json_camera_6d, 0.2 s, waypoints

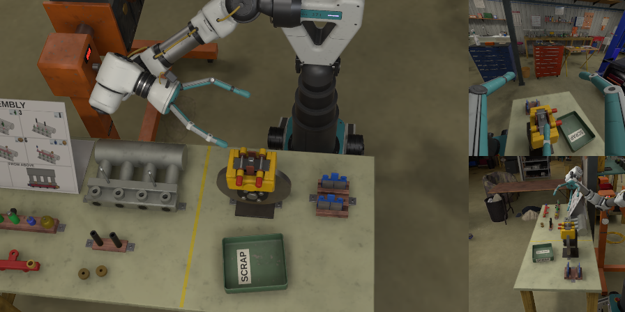R -11 -69 1384, 90 44 7, -44 90 2, 156, tips 0 -85 200, 73 42 200, -73 42 200. Camera 2319, -8 -52 -85
{"arm": {"position": [-0.011, -0.069, 1.384], "rotation": [0.054, 0.044, -0.998, -0.441, 0.897, 0.015], "gripper": 0.156, "thumb": [0.000, -0.085, 0.200], "index": [0.073, 0.042, 0.200], "middle": [-0.073, 0.042, 0.200]}}

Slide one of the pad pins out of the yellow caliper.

{"arm": {"position": [-0.007, -0.064, 1.386], "rotation": [0.044, 0.176, -0.983, -0.510, 0.850, 0.130], "gripper": 0.138, "thumb": [0.000, -0.074, 0.200], "index": [0.063, 0.037, 0.200], "middle": [-0.063, 0.037, 0.200]}}
